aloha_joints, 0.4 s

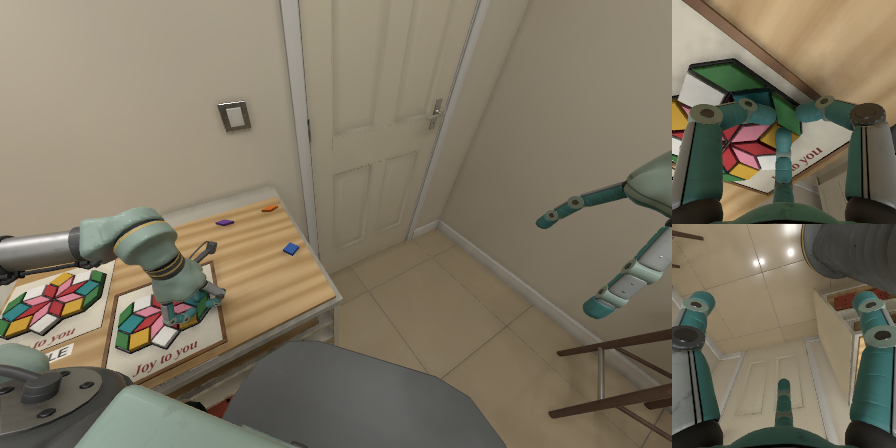R joints 122 53 -85 117 -109 136 109, 361 -255 298, 0 0 -100, 0 100 0, 142, tips 0 -82 147, 71 41 147, -71 41 147. L joints 44 93 -56 140 -128 96 -48, 263 398 26, 0 0 -100, 38 -92 0, 22, tips 0 22 133, 15 -9 132, -15 -9 133. Torso joints 344. Base. Camera 104 24 524, 71 20 -68, 27 -96 0
[0.762, 1.621, -0.984, 2.445, -2.230, 1.679, -0.838, 0.15, 0.000, 0.022, 0.133, 0.015, -0.009, 0.132, -0.015, -0.009, 0.133, 2.131, 0.930, -1.488, 2.048, -1.906, 2.381, 1.895, 1.00, 0.000, -0.082, 0.147, 0.071, 0.041, 0.147, -0.071, 0.041, 0.147, 0.344, 0.000, 0.000, 0.000]

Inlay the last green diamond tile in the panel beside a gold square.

[0.768, 1.624, -0.976, 2.447, -2.222, 1.689, -0.846, 0.15, 0.000, 0.023, 0.133, 0.015, -0.010, 0.133, -0.015, -0.010, 0.133, 2.131, 0.930, -1.488, 2.048, -1.906, 2.381, 1.895, 1.00, 0.000, -0.082, 0.147, 0.071, 0.041, 0.147, -0.071, 0.041, 0.147, 0.344, 0.000, 0.000, 0.000]
